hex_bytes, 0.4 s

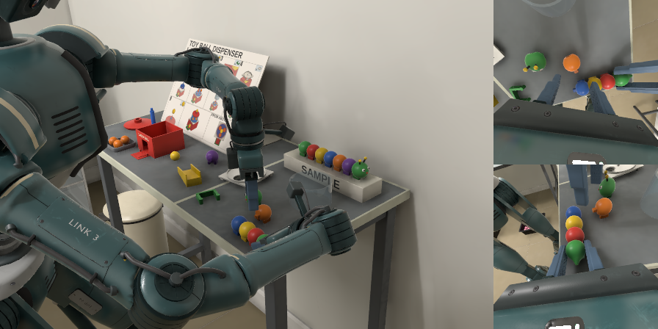R 8 551 787, -52 54 66, 78 -1 63, 33. L -16 504 890, 1 100 -1, 9 -1 -100, 56. Base. Camera 574, -2 43 90, 100 5 0

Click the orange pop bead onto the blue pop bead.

800800800800800800FFF8A77A17E67FF7ED3037E9800800800
